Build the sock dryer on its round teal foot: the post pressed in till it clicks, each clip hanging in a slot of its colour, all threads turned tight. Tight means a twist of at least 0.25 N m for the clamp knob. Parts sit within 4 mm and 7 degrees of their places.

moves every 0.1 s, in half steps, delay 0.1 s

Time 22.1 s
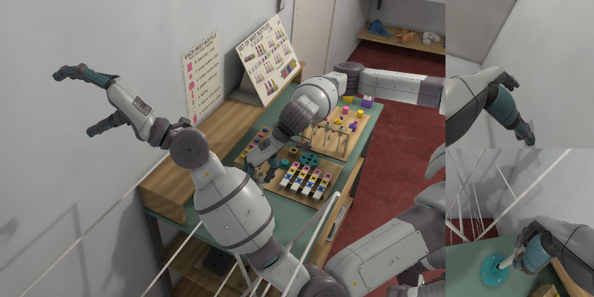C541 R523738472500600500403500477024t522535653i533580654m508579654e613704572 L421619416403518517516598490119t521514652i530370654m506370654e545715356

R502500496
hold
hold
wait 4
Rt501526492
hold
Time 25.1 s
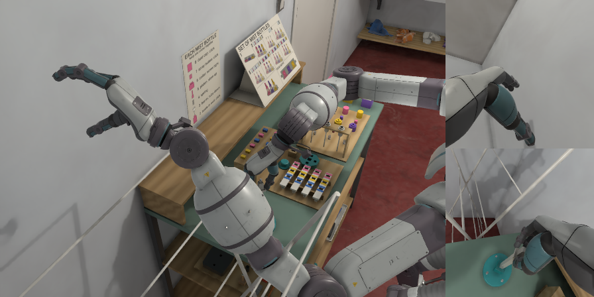C541 R523746471500600500403500475023t521535653i535578654m509579654e613709571 L421619416403518517516598490119t521514652i530370654m506370654e545715356

R502510500
R500510502
R498514504i495486494m505469485
R498518504e500502500
R498522504e502502502
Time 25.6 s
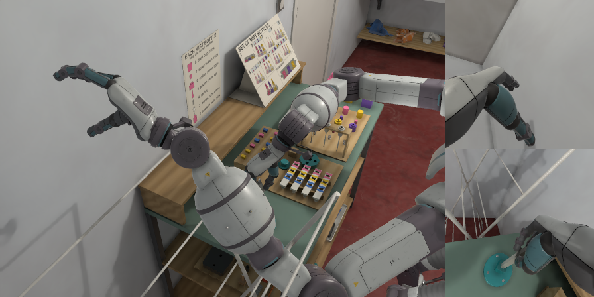C541 R523747470500600500404500473015t517539651i534569652m501581654e614710571 L422619416403518517516598490119t521514652i530370654m506370654e545715356

R498526504t512546477m506468484
R498530506t511547477i496484493m507473488
R496532506
R496524504t512546477m499470486
R498520506
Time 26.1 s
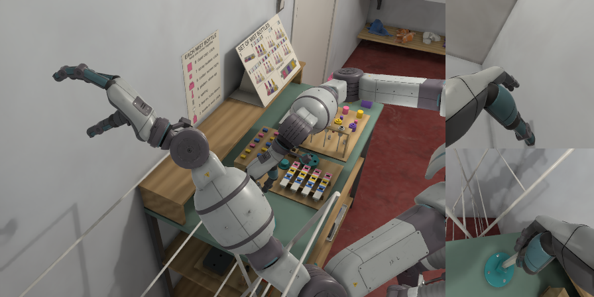C541 R523750470500600500404500473015t515540651i532569652m507583655e614711572 L421619416403518517516598490119t521514652i530370654m506370654e545715356

R498524506
R498528506t514546477i498487494m492468484
R498528506t513546477i498486493m491471486
R498528508
R493528510
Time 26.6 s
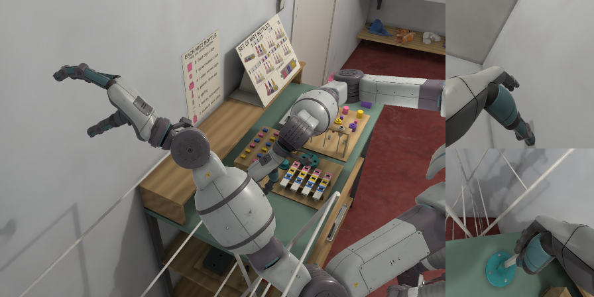C541 R524753469500600500404500474009t516542651i531560648m508584656e614712571 L422619416403518517516598490119t521514652i530370654m506370654e545715356

R490516509t509543478i499493498m499470486
Rm500472489
hold
hold
Rt507543477i499494497m505471486
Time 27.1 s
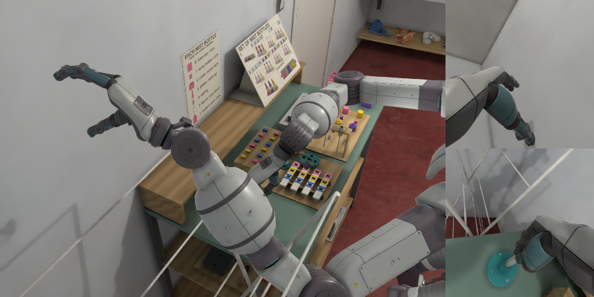C541 R524755469499600500404499473000t519547650i531557648m502578654e615714571 L422619416403518517516598490119t521514652i530370654m506370654e545715356

R491506512
R491504512t503523491i499497498m504484494
R491502510t499500500i499500500m497498500
R492494508t499499500m496500500
R493482510i500501500
